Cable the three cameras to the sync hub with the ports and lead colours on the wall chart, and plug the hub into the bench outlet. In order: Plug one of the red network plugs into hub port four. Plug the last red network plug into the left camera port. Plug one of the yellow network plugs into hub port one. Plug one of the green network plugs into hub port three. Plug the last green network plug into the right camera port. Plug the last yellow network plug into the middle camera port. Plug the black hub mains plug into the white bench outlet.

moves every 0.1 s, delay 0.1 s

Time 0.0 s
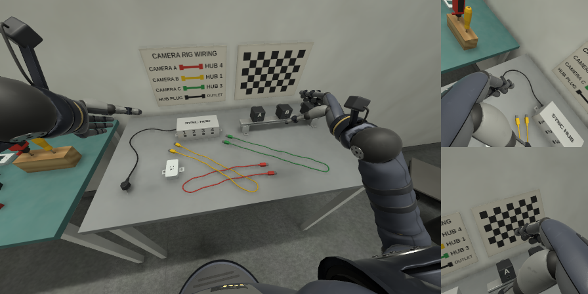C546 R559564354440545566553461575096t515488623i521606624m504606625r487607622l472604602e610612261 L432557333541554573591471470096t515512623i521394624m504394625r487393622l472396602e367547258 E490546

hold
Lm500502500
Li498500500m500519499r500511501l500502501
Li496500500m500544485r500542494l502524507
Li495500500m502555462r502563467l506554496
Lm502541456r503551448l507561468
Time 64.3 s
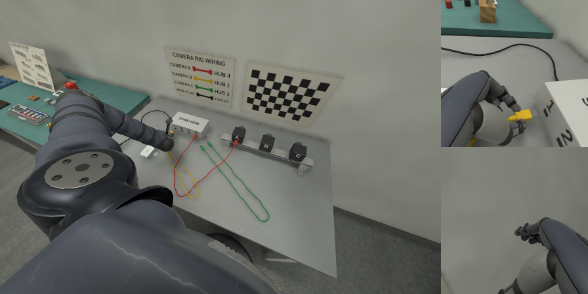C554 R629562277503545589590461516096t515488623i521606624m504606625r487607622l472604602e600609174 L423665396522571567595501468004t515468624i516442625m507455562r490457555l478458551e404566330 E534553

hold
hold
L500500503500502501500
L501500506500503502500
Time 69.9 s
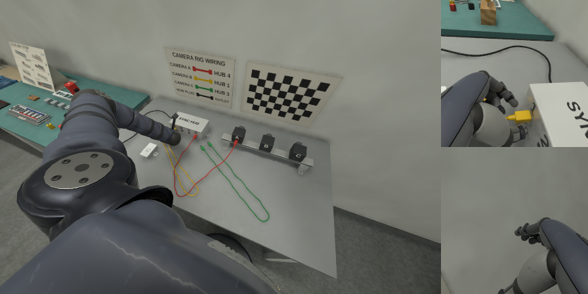C554 R629562277503545589591461516096t515488623i521606624m504605625r487606622l472604602e600609174 L426664402516571568597503475016t514475624i515431626m506456571r490459563l478460557e409568334 E534553

Ri495500500m502449457r502438457l507439486 Lm500500501
Rm502473461r502459447l506447460 Lm500500501r500500501l500500501
Rm501492478r502486461l505474456 Lm500500501
Rm500497492r501498488l501496474
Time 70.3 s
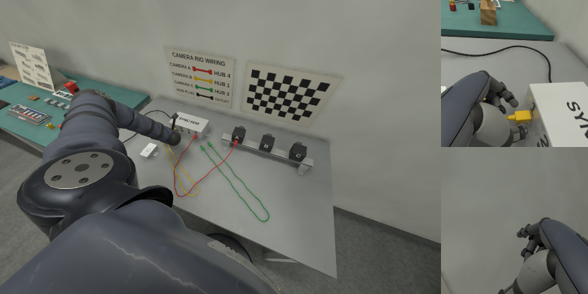C554 R629562277504545589591461516072t515488623i515605624m506545585r489541583l478543589e600609174 L426664402516571568597503475016t514475624i515431626m506457574r490459565l478460558e409568334 E534553

Rm500499495r500500498l500500492 Ll501501501
Rr500500498l500500498
Rr500500498l500500498
Rr500500498
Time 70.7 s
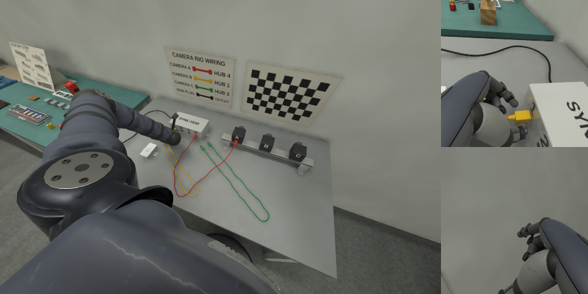C554 R629562277504545589591461516071t515488623i515605624m506543576r490540569l479539564e600609174 L426664402516571568597503475016t514475624i515431626m506457574r490459566l479461559e409568334 E534553

Rr500500498l500500498
Rl500500498
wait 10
L498492494
L496485487
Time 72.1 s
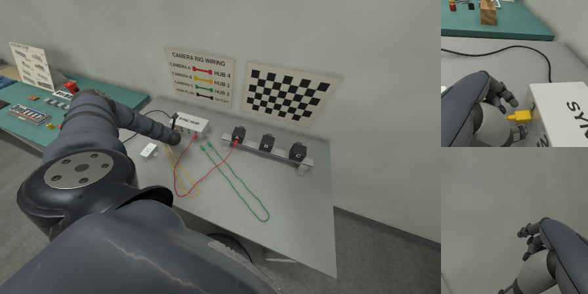C554 R629562277503545589591461516071t515488623i515605624m506543575r490540566l479539560e600609174 L426664402516571568597503475016t514475624i515431626m506457574r490459566l479461560e409568334 E534553

L497480479500503500500
L500477473500507499500
L502473468501511499500
L505471468501513499500
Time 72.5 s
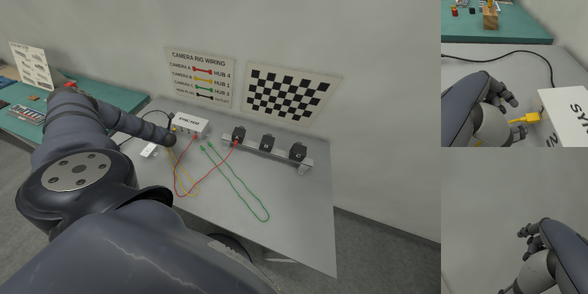C554 R629562277503545589591461516071t515488623i515605624m506543575r490540566l479539560e600609174 L425656394519572567595502470016t514475624i515431626m506457574r490459566l479461560e399562327 E534553

L505478479501510499500
L503488491501506499500
L502493496500504499500
L502494497500503500500
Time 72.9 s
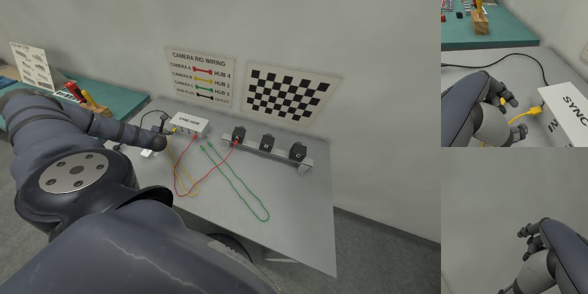C554 R629562277503545589590461516071t515488623i515605624m506543575r490540566l479539560e600610175 L427647385529571564590502457016t515475624i515431626m506457574r490459566l479461560e389558317 E534553

L502494497500502500500
L502493496500502499500
L501493495500503499500
Re500500501 L501493496500503500500e497493496
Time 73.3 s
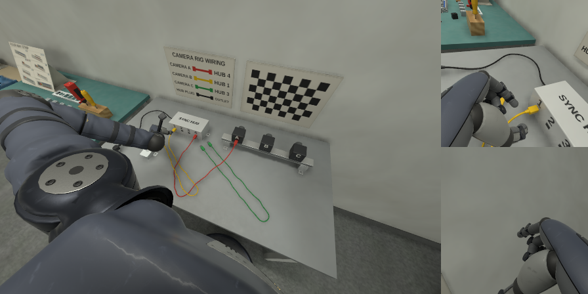C554 R629562277503545589591461516071t515488623i515605624m506543575r490540566l479539560e600609174 L428644383532571563589501454016t515475624i515431626m506457574r490459566l479461560e387556313 E534553

L502493497500502500500e499492500
Re499500500 L502493496500503500500e500490500
L502492497501503500500e498491497
Re501501501 L503491497500503500500e498491497
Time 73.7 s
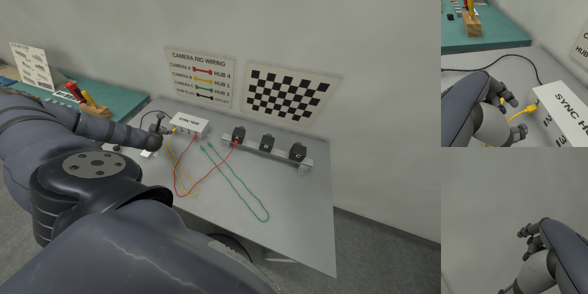C554 R629562277504545589590461516071t515488623i515605624m506543575r490540566l479539560e600610174 L429641381535570562587501450016t515475624i515431626m506457574r490459566l479461560e385553312 E534553

L505485499500505499500e500484497
L506481500500507499500e500479497
R500500500 L508477501501507499500e500475497
L508476502501508500500e502475497
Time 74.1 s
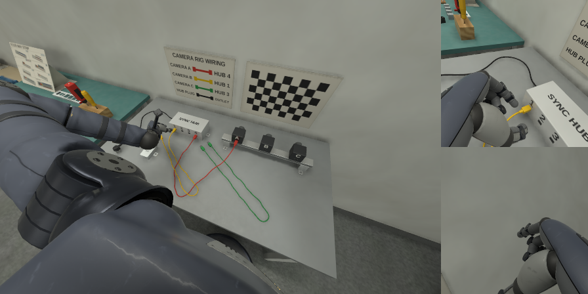C554 R629562277504545589590461516071t515488623i515605624m506543575r490540566l479539560e600610174 L430637380539570560584501445016t515475624i515431626m506457574r490459566l479461560e385547311 E534553

L512470507500511499500e505469497
L516464511500513499500e508462497
L517465508501512499500e511462499
L517471502501510499500e512467500
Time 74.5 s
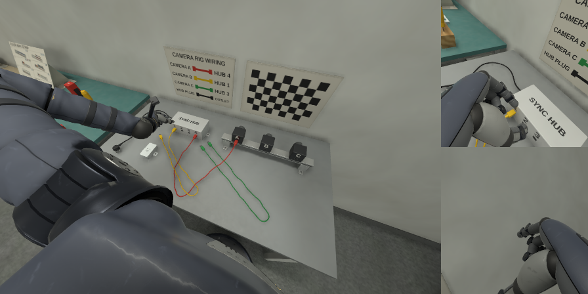C554 R629562277504545589591461516071t515488623i515605624m506543575r490540566l479539560e600610174 L436622383549569553573500432016t515475624i515431626m506457574r490459566l479461560e387533309 E534553

L515479497500507499500e512473501
L511487494e510481502
L506494495500501500500e506490501
hold
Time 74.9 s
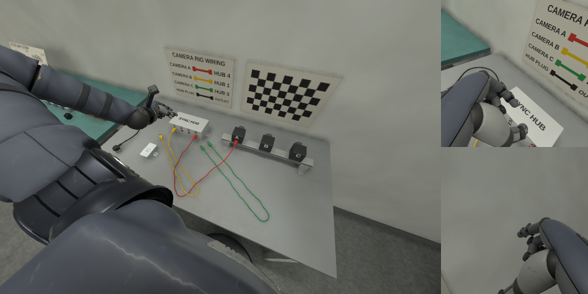C554 R629562277504545589591461516071t515488623i515605624m506543575r490540566l479539560e600610174 L443613382555568548566500425016t515475624i515431626m506457574r490459566l479461560e392521310 E534553

hold
hold
hold
B500500499
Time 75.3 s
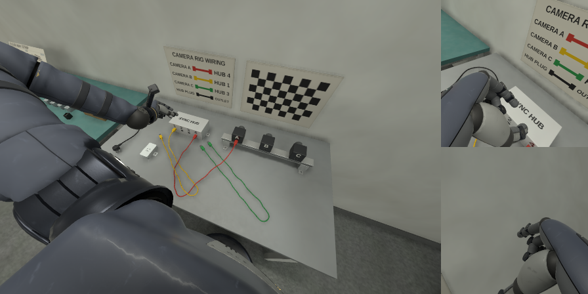C554 R629562277504545589591461516071t515488623i515605624m506543575r490540566l479539560e600609174 L443612382555568548565500424016t515475624i515431626m506457574r490459566l479461560e392520310 E534553

B500500494
B500500486
B500500477
R501500499 L501500500 B500500469
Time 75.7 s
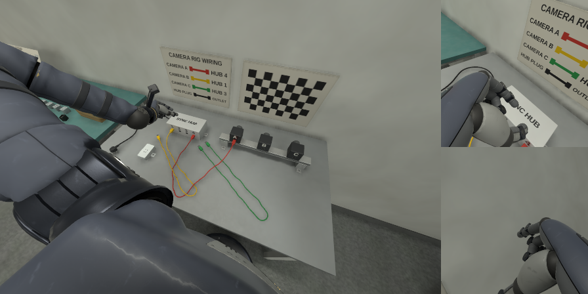C554 R629562277504545589590461516071t515488623i515605624m506543575r490540566l479539560e601609175 L443612382555568548565500424016t515475624i515431626m506457574r490459566l479461560e392520309 E534553

L502499500 B500500461
B500500453
R501500499 B500500446
L501500500 B500500440
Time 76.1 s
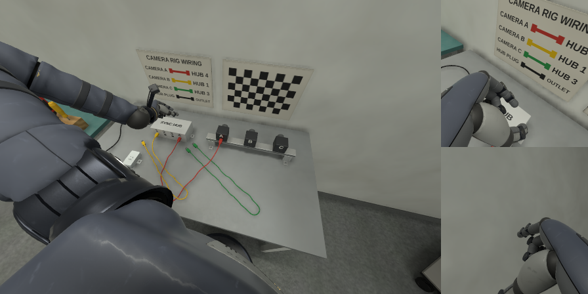C554 R629562277503545589591461516071t515488623i515605624m506543575r490540566l479539560e600609174 L444612382555568548565500424016t515475624i515431626m506457574r490459566l479461560e392520310 E534553

R500500499 B500500435
R500500499 B500500430
B500500425
B500500422
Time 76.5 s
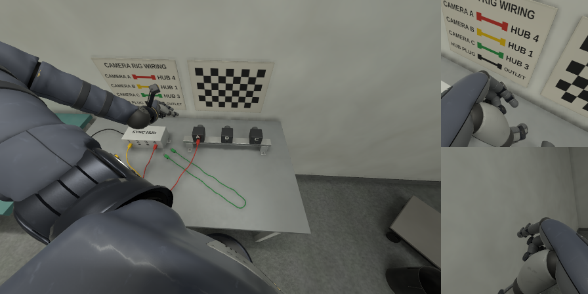C554 R629562276503545589591461516071t515488623i515605624m506543575r490540566l479539560e601609177 L444612382555568548565500424016t515475624i515431626m506457574r490459566l479461560e390520307 E534553

L501500499500501500500 B500500420
B500500418
R500500499 B500500418
B500500418
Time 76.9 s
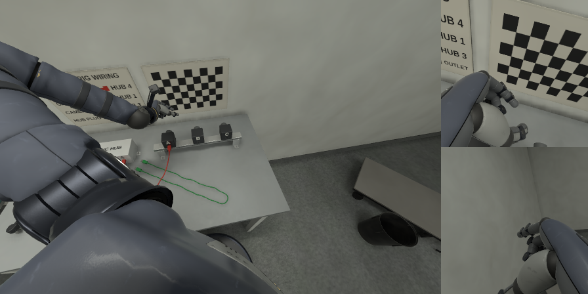C554 R629562276503545589591461516071t515488623i515605624m506543575r490540566l479539560e601610177 L444612382556568547565500424016t515475624i515431626m506457574r490459566l479461560e390520307 E534553

B500500420
B500500422
B500500426
B500500429
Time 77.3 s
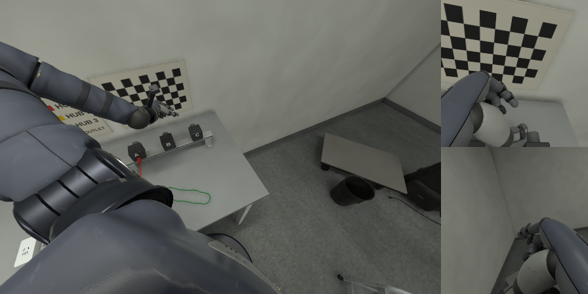C554 R629562276503545589591461516071t515488623i515605624m506543575r490540566l479539560e601610177 L444612382556568547565500424016t515475624i515431626m506457574r490459566l479461560e390520307 E534553

L499500500 B500500434
B500500440
B500500447
R499499501 B500500454
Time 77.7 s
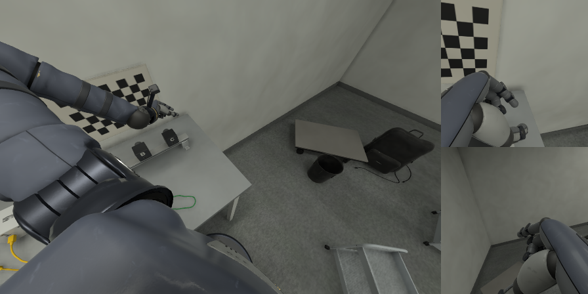C554 R629562276503545589591461516071t515488623i515605624m506543575r490540566l479539560e601610176 L444612382556568547565500424016t515475624i515431626m506457574r490459566l479461560e390520308 E534553

L499500500 B500500461
B500500469
L499500500500499500500 B500500477
B500500486
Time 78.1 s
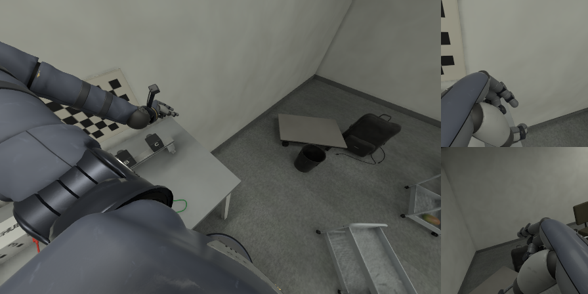C554 R629562276503545589591461516071t515488623i515605624m506543575r490540566l479539560e600609175 L444612382555568547565500424016t515475624i515431626m506457574r490459566l479461560e391520309 E534553

R499500501 L498500499
B496500500
B488500501
B478500500
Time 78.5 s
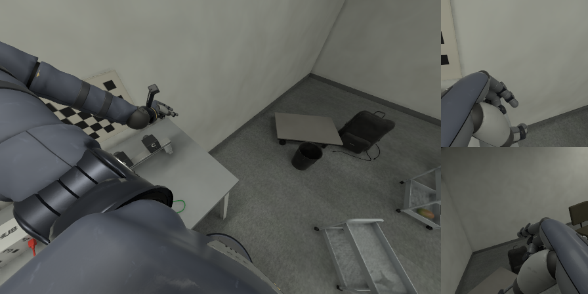C554 R629562277503545589591461516071t515488623i515605624m506543575r490540566l479539560e600609174 L443612381555569548565500424016t515475624i515431626m506457574r490459566l479461560e392520310 E534553

B469500500
B462500501
B455500501
B448500500
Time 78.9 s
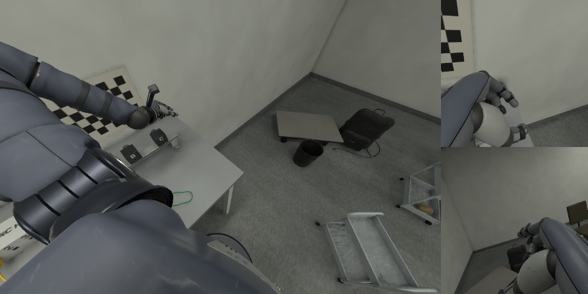C554 R629562277503545589591461516071t515488623i515605624m506543575r490540566l479539560e600609174 L443612381555568548565500424016t515475624i515431626m506457574r490459566l479461560e392520310 E534553

R500500500 B442500500
B437500500
B434500500
B432500500
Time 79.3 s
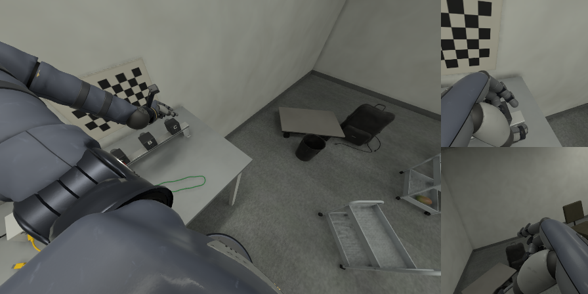C554 R629562277503545589591461516071t515488623i515605624m506543575r490540566l479539560e602609177 L443612381555568548565500424016t515475624i515431626m506457574r490459566l479461560e394520313 E534553

B430500500
B430500500
B432500500
B435500500
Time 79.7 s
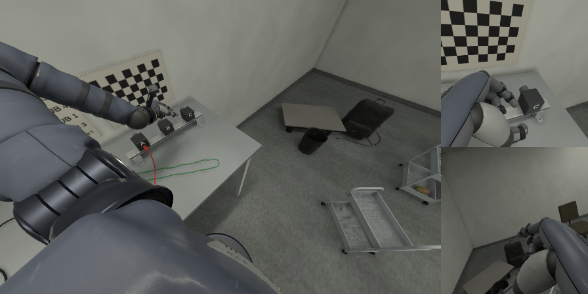C554 R629562277504545589591461516071t515488623i515605624m506543575r490540566l479539560e602610178 L443612382555568548565500424016t515475624i515431626m506457574r490459566l479461560e395520313 E534553

B438500500
L501500501 B443500500
B448500500
B455500500
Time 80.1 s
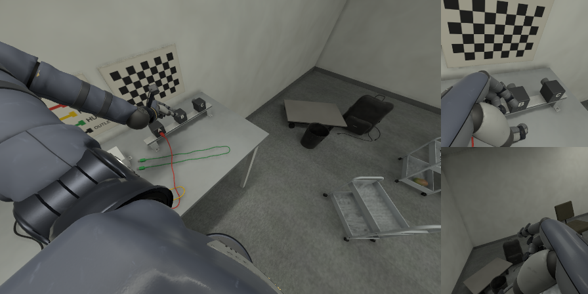C553 R629561277504545589590461516071t515488623i515605624m506543575r490540566l479539560e602610177 L444612382555568548565500424016t515475624i515431626m506457574r490459566l479461560e394520313 E534553

B462500500
B471500500
B479500500
B488500500
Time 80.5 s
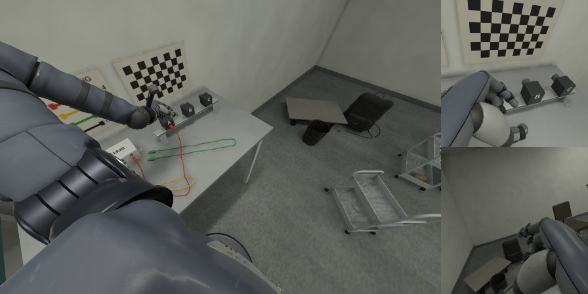C553 R629561277504545589590461516071t515488623i515605624m506543575r490540566l479539560e601610176 L444612382555568548565500424016t515475624i515431626m506457574r490459566l479461560e394520312 E534553

hold
B500500504
B501500510
B501500517
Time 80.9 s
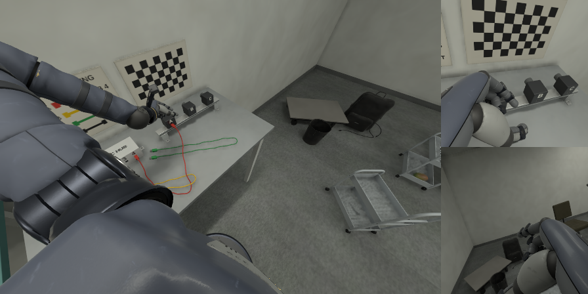C554 R629562277503545589591461516071t515488623i515605624m506543575r490540566l479539560e600610174 L443612381555568548565500424016t515475624i515431626m506457574r490459566l479461560e393520310 E534553

B500500523
R498499500 L498500499 B500500529
B500500535
B500500540
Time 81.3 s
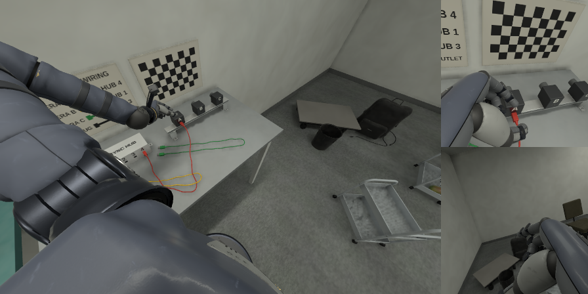C554 R629562277503545589591461516071t515488623i515605624m506543575r490540566l479539560e600610175 L443612382555568548565500424016t515475624i515431626m506457574r490459566l479461560e392520310 E534553

L500500500 B500500545
B500500550
B500500555
R499499500 B500500560
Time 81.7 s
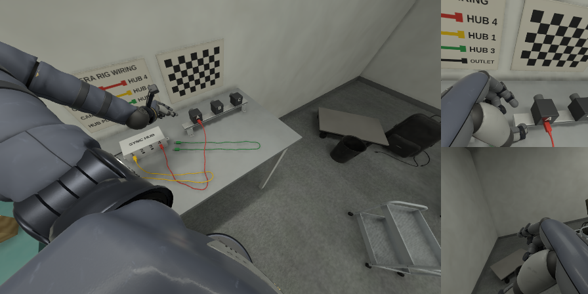C554 R629562277503545589591461516071t515488623i515605624m506543575r490540566l479539560e600609175 L443612381555568548565500424016t515475624i515431626m506457574r490459566l479461560e392520310 E534553

L499500500 B500500564
B500500568
B500500571
R499500500 B500500574
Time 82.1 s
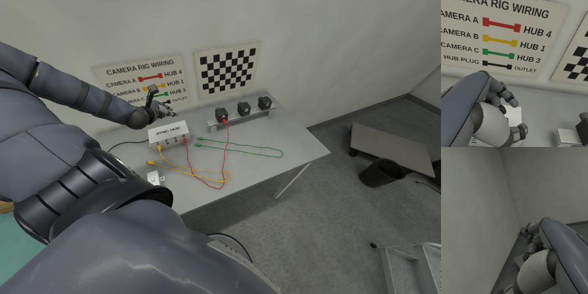C554 R629562277503545589591461516071t515488623i515605624m506543575r490540566l479539560e599609172 L443612381555568548565500424016t515475624i515431626m506457574r490459566l479461560e395520312 E534553

R499500500 B500500577
B500500580
L499500500 B500500582
B500500583
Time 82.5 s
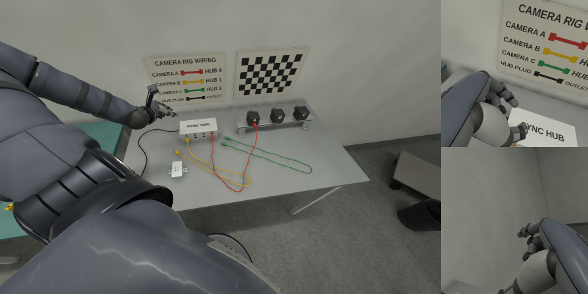C554 R629562277503545589591461516071t515488623i515605624m506543575r490540566l479539560e599610171 L443612381555568548565500424016t515475624i515431626m506457574r490459566l479461560e395520313 E534553

B500500584
B500500585
B500500586
B500500586
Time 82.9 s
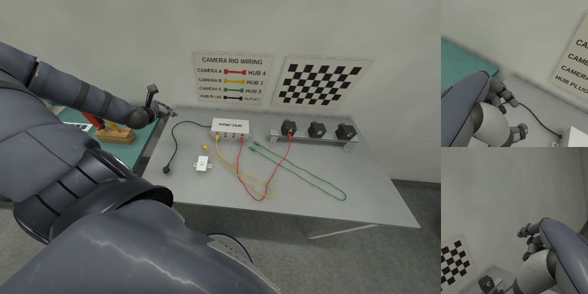C554 R629562277503545589591461516071t515488623i515605624m506543575r490540566l479539560e599610171 L443612381555568548565500424016t515475624i515431626m506457574r490459566l479461560e395520313 E534553

B500500585
B500500583
B500500582
B500500580
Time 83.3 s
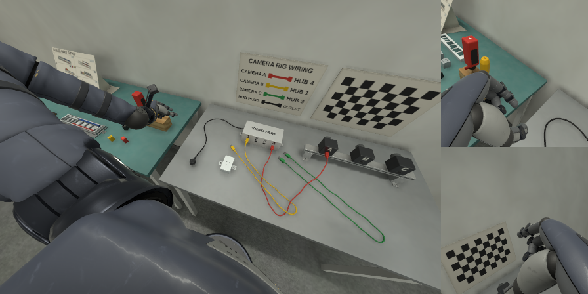C554 R629562277503545589591461516071t515488623i515605624m506543575r490540566l479539560e599610172 L443612381555568548565500424016t515475624i515431626m506457574r490459566l479461560e395520313 E534553

B500500577
B500500574
B500500572
B500500568
